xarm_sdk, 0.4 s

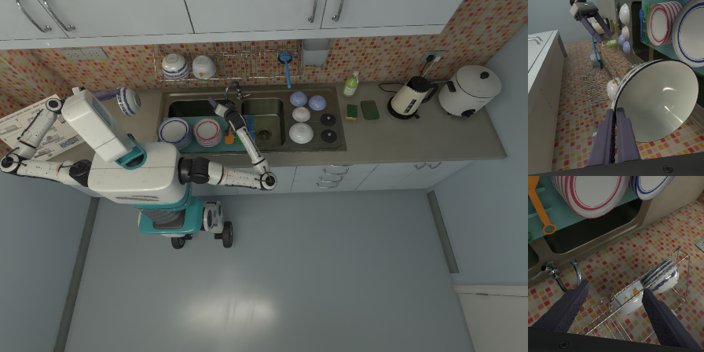R 487 -275 280, 79 44 -42, -4 73 69, 87. L 486 208 376, 45 -87 -21, -1 23 -97, 5. Base. Camera -387 -515 1350, 39 1 -92, -2 -100 -2
right.set_servo_cartesian([487.1, -274.8, 280.1, 121.6, 36.2, 139.4])
right.set_gripper_position(578)
left.set_servo_cartesian([486.3, 208.3, 375.6, -102.2, 5.4, -153.5])
left.set_gripper_position(30)
base.move(0.0, 0.0, 0.0)

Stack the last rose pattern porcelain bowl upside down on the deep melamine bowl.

right.set_servo_cartesian([505.3, -182.8, 280.2, 113.2, 28.4, 136.2])
left.set_servo_cartesian([544.1, 237.7, 357.6, -101.8, 5.4, -152.4])
left.set_gripper_position(0)
base.move(0.1, -0.1, 0.0)
